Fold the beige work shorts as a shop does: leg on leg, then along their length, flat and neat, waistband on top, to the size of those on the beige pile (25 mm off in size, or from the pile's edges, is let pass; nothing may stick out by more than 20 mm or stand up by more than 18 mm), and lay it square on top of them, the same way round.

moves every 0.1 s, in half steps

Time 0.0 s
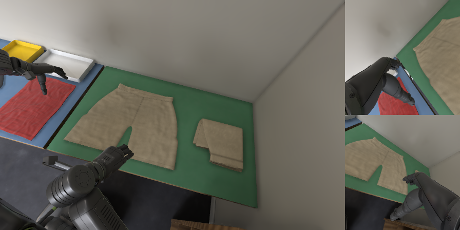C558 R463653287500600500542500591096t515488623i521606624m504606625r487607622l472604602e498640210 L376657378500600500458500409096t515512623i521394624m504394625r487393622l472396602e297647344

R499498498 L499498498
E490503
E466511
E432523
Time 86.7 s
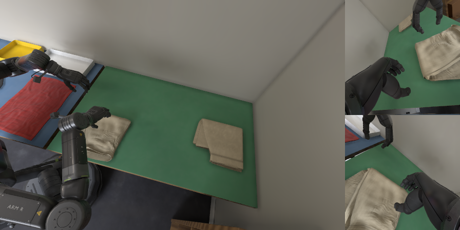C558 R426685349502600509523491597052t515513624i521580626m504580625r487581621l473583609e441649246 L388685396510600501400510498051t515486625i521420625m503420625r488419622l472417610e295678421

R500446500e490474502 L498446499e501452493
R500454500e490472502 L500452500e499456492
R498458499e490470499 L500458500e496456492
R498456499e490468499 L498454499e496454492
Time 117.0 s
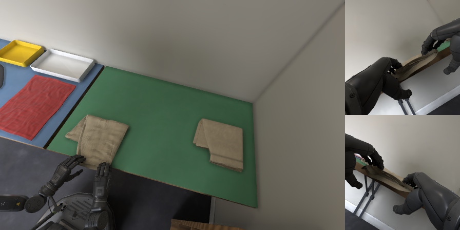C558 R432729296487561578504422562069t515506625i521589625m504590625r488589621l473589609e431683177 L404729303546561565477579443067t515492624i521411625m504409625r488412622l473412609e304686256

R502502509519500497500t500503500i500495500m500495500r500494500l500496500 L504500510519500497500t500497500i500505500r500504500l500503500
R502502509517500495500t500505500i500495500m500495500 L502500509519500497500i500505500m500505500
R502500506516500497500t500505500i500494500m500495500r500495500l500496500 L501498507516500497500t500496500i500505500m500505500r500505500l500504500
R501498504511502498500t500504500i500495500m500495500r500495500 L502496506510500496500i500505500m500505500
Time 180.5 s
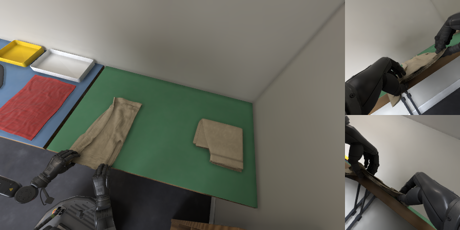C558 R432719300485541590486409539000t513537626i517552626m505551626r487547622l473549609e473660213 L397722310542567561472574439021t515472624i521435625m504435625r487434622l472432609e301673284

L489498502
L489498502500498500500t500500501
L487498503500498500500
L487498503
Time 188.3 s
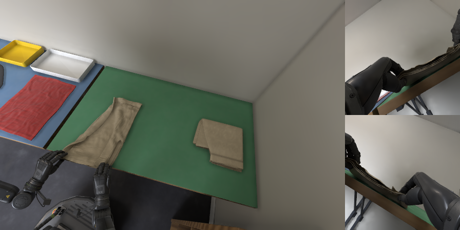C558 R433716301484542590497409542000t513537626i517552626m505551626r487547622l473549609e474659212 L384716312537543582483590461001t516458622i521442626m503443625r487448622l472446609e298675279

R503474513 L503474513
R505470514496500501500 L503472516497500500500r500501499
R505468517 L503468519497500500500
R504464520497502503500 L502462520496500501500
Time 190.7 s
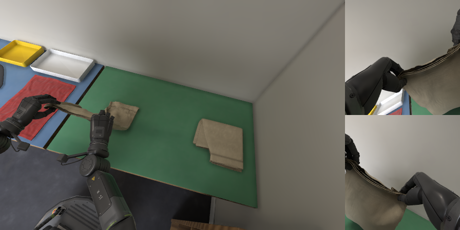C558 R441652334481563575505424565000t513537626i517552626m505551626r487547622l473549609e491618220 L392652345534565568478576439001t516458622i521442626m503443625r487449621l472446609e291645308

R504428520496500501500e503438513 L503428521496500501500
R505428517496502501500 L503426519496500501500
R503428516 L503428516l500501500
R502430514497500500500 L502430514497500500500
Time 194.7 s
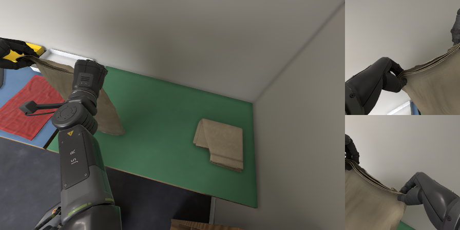C558 R443601344480568571506429570000t513537626i517552626m505551626r487547622l473549609e485574223 L394601355533570563477571433001t516458622i521442626m503443625r487449621l472447609e301618320

hold
hold
hold
hold
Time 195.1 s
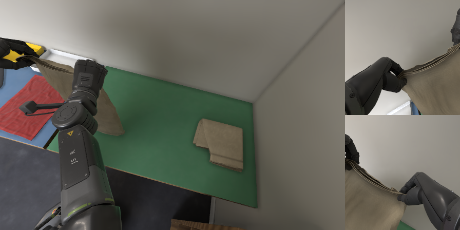C558 R443601344480568571506429570000t513537626i517552626m505551626r487547622l473549609e485574223 L394601355533570563477571433001t516458622i521442626m503443625r487449621l472447609e301618320

hold
hold
hold
hold
hold
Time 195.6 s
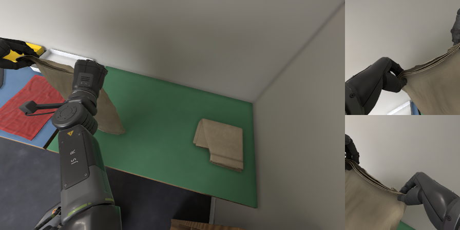C558 R443601344480568571506429570000t513537626i517552626m505551626r487547622l473549609e485574223 L394601355533570563477571433001t516458622i521442626m503443625r487449621l472447609e301618320

hold
hold
hold
hold
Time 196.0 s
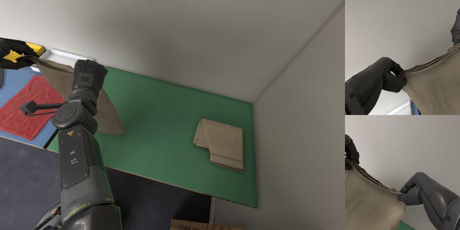C558 R443601344480568571506429570000t513537626i517552626m505551626r487547622l473549609e485574223 L394601355533570563477571433001t516458622i521442626m503443625r487449621l472447609e301618320

hold
hold
hold
hold
hold
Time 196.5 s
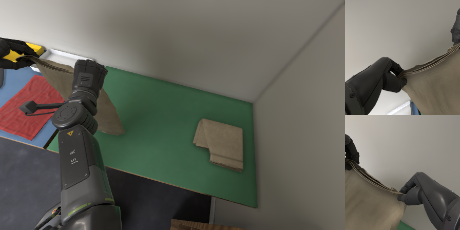C558 R443601344480568571506429570000t513537626i517552626m505551626r487547622l473549609e485574223 L394601355533570563477571433001t516458622i521442626m503443625r487449621l472447609e301618320

hold
hold
hold
hold
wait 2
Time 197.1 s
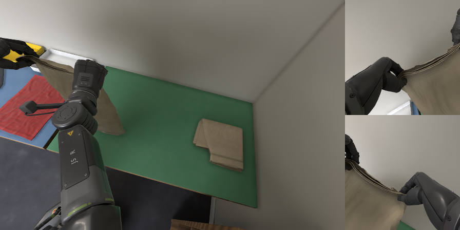C558 R443601344480568571506429570000t513537626i517552626m505551626r487547622l473549609e485574223 L394601355533570563477571433001t516458622i521442626m503443625r487449621l472447609e301618320

hold
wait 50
B506502500
B518505500
B530507500
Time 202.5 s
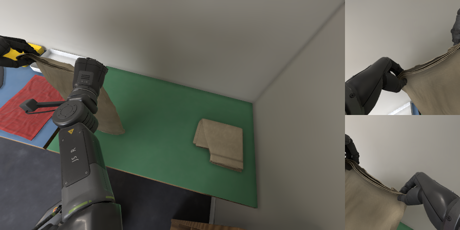C558 R443600345481568571506428570000t513537626i517552626m505551626r487547622l473549609e485575226 L395600356533570563477571434001t516458622i521442626m503443625r487449621l472447609e302618323

R501504513497500500500 B533508500
B527507500
B514504500
hold
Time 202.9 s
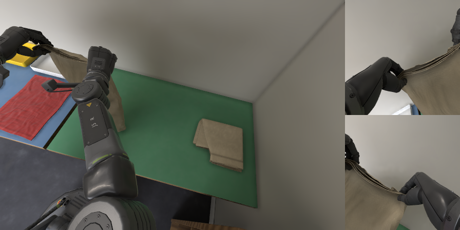C558 R446602361480569569506430571000t513537626i517552626m505551626r487547622l473549609e487574237 L398603373533571562476570432001t516458622i521442626m503443625r487449621l472447609e304618334

hold
hold
hold
hold
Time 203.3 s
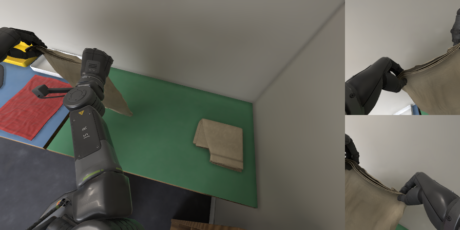C558 R445600356481568571506429570000t513537626i517552626m505551626r487547622l473549609e487574236 L397600367533570563477571434001t516458622i521442626m503443625r487449621l472447609e304618333

hold
hold
L495494494
hold
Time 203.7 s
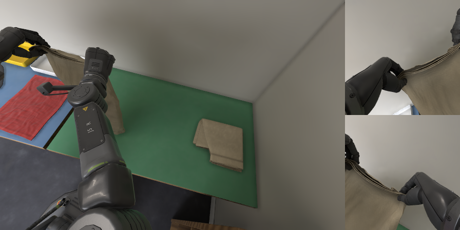C558 R446601358480569570506429571000t513537626i517552626m505551626r487547622l473549609e487574237 L397601369533570563477571433001t516458622i521442626m503443625r487449621l472447609e304618334

hold
R500498500 L500498500
R503498513 L503498513
R507492529 L507492529
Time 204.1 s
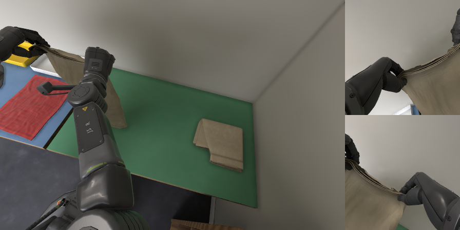C558 R446601359481569570506429571000t513537626i517552626m505551626r487547622l473549609e487574237 L398601371533570563477571433001t516458622i521442626m503443625r487449621l472447609e304618333

R512486540503500500500 L509486540503500500500
R511482543504500499500 L510484542504500499500
R511484543504500499500 L510484542
R512486540 L510484542504500499500
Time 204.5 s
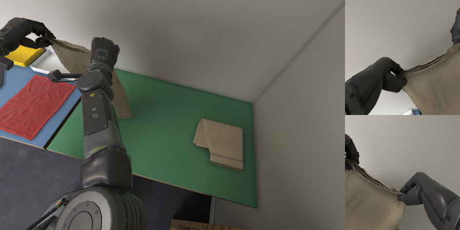C558 R449598369480567571506428569000t513537626i517552626m505551626r487547622l473549609e484575243 L400598380533569564477572434001t516458622i521442626m503443625r487449621l472447609e306617334

R512488540504500499500 L511486543
R512488540 L511490543504500499500e510492502
R513490542 L510490542
R510490542503502500500 L509492540503500497500
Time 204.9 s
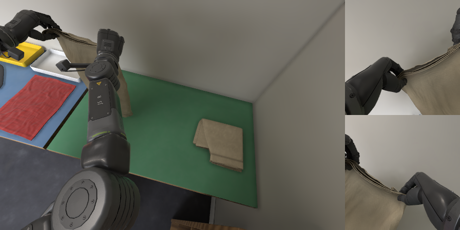C558 R451597378481566572505427568000t513537626i517552626m505551626r487547622l473549609e480576250 L402597389533568565477573436001t516458622i521442626m503443625r487449621l472447609e308616334

R509494540504502499500 L509492540503500497500
R510494539504500499500 L509494540504500499500
R512496540 L507496542
R511498543503500500500 L510498545504500499500
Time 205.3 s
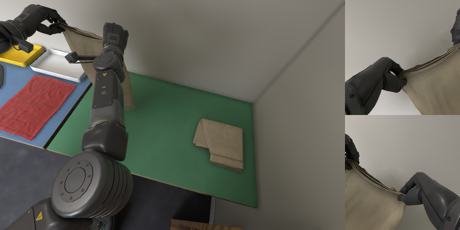C558 R453596387481565574505426567000t513537626i517552626m505551626r487547622l473549609e476579258 L405596398534566567477574437001t516458622i521442626m503443625r487449621l472447609e311616335

R511498546504502499500 L510498547
R511498549 L511498549
R511498546504500499500 L510500547504500499500e524490503
R510502542 L509502543
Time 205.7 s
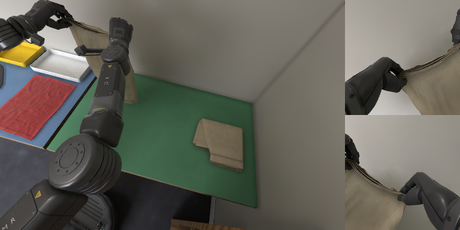C558 R456597398481563575505424565000t513537626i517552626m505551626r487547622l473549609e469584267 L407597409534565568478576439001t516458622i521442626m503443625r487449621l472447609e315615335

R509502535 L508502536
R507500523503502500500 L505500524
R505502512 L503504513
R502506499 L500506500
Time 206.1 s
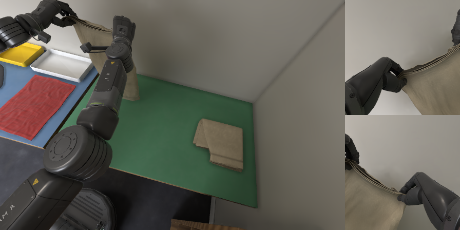C558 R457598403482563576505424564000t513537626i517552626m505551626r487547622l473549609e462588273 L408598414534565568478576439001t516458622i521442626m503443625r487449621l472447609e318614335

R499512490502500499500 L499514490502500499500
R497522481 L495520483
R496530474 L495528476
R495534470 L493534471
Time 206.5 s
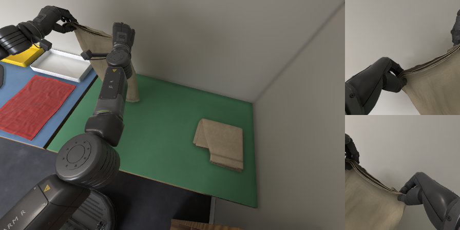C558 R456603400482562576505423564000t513537626i517552626m505551626r487547622l473549609e466591270 L407603411535564569478577440001t516458622i521442626m503443625r487449621l472447609e316618335

R494538466 L492538467
R492540464 L492540467
R492540464 L491540465e482524495
R492540464 L491540465e481524493
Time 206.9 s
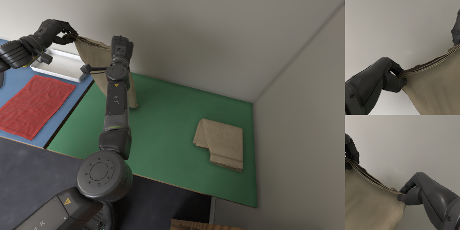C558 R455612393482562576505423564000t513537626i517552626m505551626r487547622l473549609e474599265 L406612405535564569479577440001t516458622i521442626m503443625r487449621l472447609e312624333

R492540464 L491540465e482526492
R491542463 L491542463e484530490
R491544460 L491544460501500502500e482530489
R490546455e523548469 L489546457e481532487
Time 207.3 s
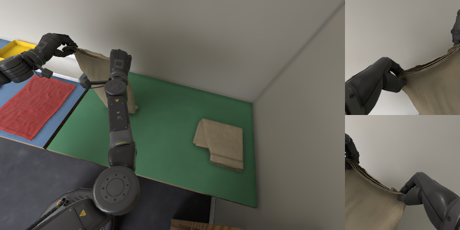C558 R453621386482562576505423564000t513537626i517552626m505551626r487547622l473549609e480608259 L404621397535564569478577440001t516458622i521442626m503443625r487449621l472447609e308630331

R489546454503500500500e522550467 L489548454503500500500e480534486
R489552451 L488552452e480536483
R489550451 L489550451502500499500e483534483
R489552451502500499500 L488552452
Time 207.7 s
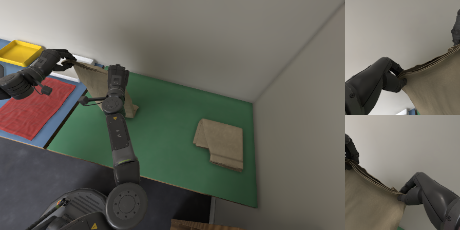C558 R451632377482561577505423563000t513537626i517552626m505551626r487547622l473549609e485618251 L402632388535563570479578441001t516458622i521442626m503443625r487449621l472447609e303637328

R489554451 L488554452
R488554450503498500500 L488552450503500500500
R488552450 L488552450
R488552450503500500500 L488552450e484530479
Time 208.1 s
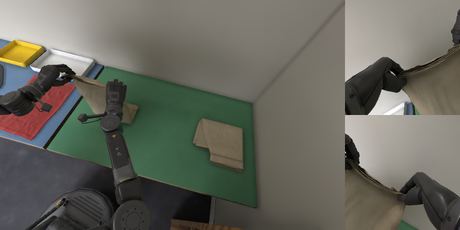C558 R449643367482560578504422562000t513537626i517552626m505551626r487547622l473549609e486631243 L400643378535562571479579442001t516458622i521442626m503443625r487449621l472447609e300645323

R489550451 L488552452502500499500e484526479
R489552451502500499500 L488552452
R488552452 L488552452503500500500
R488552452503500500500 L488552452
